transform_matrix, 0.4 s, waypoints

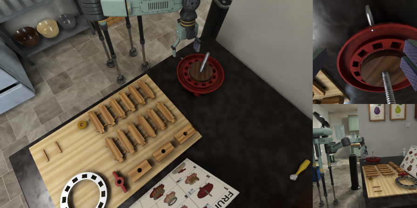R 708 84 881, 21 -4 -98, 22 98 1, 108. Base. Camera 1126 -355 1551, -34 22 -91, 53 85 0
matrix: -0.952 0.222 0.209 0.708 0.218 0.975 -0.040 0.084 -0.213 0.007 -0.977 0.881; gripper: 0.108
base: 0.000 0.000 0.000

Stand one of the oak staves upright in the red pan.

matrix: -0.589 0.805 -0.076 0.705 0.797 0.594 0.109 0.015 0.132 0.004 -0.991 0.880; gripper: 0.050
